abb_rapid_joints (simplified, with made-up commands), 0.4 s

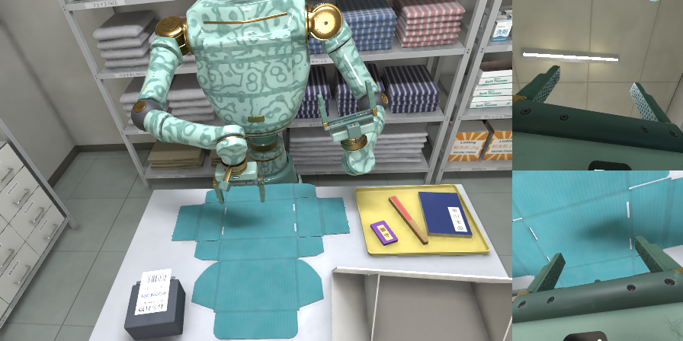R joints 73 14 -81 82 103 -110 102, 481 -34 110, 1 0 -100, 0 -100 0, 110. L joints 20 32 -25 93 -17 113 -64, 381 259 376, -18 -21 96, 9 -98 -19, 110. Torso joints 381. Base. Camera 1160 119 827, -74 -11 -66, -4 99 -11
T_ROB_R: MoveAbsJ [72.9,13.8,-81.3,82.4,103.0,-109.6,102.1], v10, fine, tool0;
T_ROB_R: g_MoveTo 110.0;
T_ROB_L: MoveAbsJ [19.7,32.3,-25.2,92.7,-17.2,113.2,-64.1], v10, fine, tool0;
T_ROB_L: g_MoveTo 110.0;
Set_torso [381.4];
Set_base [0.0,0.0,0.0];

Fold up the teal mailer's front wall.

T_ROB_R: MoveAbsJ [72.9,13.8,-81.3,82.4,103.1,-109.6,102.1], v10, fine, tool0;
T_ROB_L: MoveAbsJ [27.4,43.5,-43.8,99.1,-11.3,78.2,-55.2], v400, fine, tool0;
Set_base [0.0,0.1,0.0];
